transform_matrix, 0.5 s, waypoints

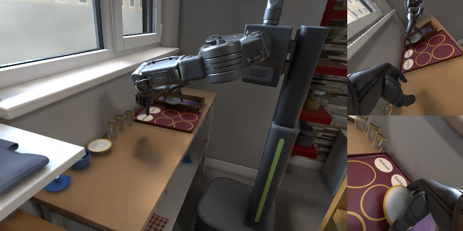R 474 33 75, 0 -1 -100, 95 31 0, 81, tips 12 -10 103, 17 92 103, 3 91 105, -11 87 102, -24 85 87. L 420 380 151, 0 -1 -100, -62 79 0, 21, tips 13 -16 105, 13 -63 106, 5 -37 63, -8 -34 55, -18 -33 50. Base. Camera -35 1045 514, 40 -81 -43, -88 -47 5
right matrix: -0.310 0.951 -0.001 0.474 0.951 0.310 -0.009 0.033 -0.008 -0.004 -1.000 0.075; gripper: 0.081; thumb: 0.012 -0.010 0.103; index: 0.017 0.092 0.103; middle: 0.003 0.091 0.105; ring: -0.011 0.087 0.102; little: -0.024 0.085 0.087
left matrix: -0.788 -0.616 -0.002 0.420 -0.616 0.788 -0.006 0.380 0.005 -0.003 -1.000 0.151; gripper: 0.021; thumb: 0.013 -0.016 0.105; index: 0.013 -0.063 0.106; middle: 0.005 -0.037 0.063; ring: -0.008 -0.034 0.055; little: -0.018 -0.033 0.050
base: 0.000 0.000 0.000

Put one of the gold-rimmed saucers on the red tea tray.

right matrix: -0.311 0.950 0.001 0.468 0.950 0.311 -0.005 0.071 -0.005 -0.001 -1.000 0.047; gripper: 0.074; thumb: 0.012 -0.002 0.105; index: 0.016 0.084 0.105; middle: 0.003 0.088 0.105; ring: -0.010 0.084 0.103; little: -0.024 0.085 0.088
left matrix: -0.788 -0.616 -0.002 0.420 -0.616 0.788 -0.006 0.380 0.005 -0.004 -1.000 0.151; middle: 0.005 -0.037 0.062; little: -0.017 -0.033 0.050
